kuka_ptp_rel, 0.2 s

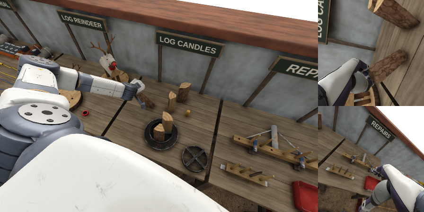R joints -24 42 29 144 45 -86 19, 356 -353 1130, 0 0 -100, 100 0 0, 96, tips 15 -12 123, 21 106 124, 4 106 125, -13 107 122, -28 104 102. L joints 43 68 -87 93 1 -46 64, 506 493 919, 8 51 -85, -99 10 -3, 0, tips 16 -44 123, 23 -55 124, 6 -50 124, -10 -43 56, -22 -42 51. Torso joints 901. Base. Head 35 55. Camera 109 41 1602, 47 33 -82, 57 -82 0

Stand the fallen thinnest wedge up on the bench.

R: PTP_REL {A1 0.07, A2 0.04, A3 -0.08, A4 -0.05, A5 -0.02, A6 0.00, A7 0.03}
L: PTP_REL {A1 -0.10, A2 -0.07, A3 -0.03, A4 0.01, A5 -0.74, A6 0.06, A7 -0.34}
L: SET_thumb({thumb_x 0.0, thumb_y 1.0, thumb_z 0.0})
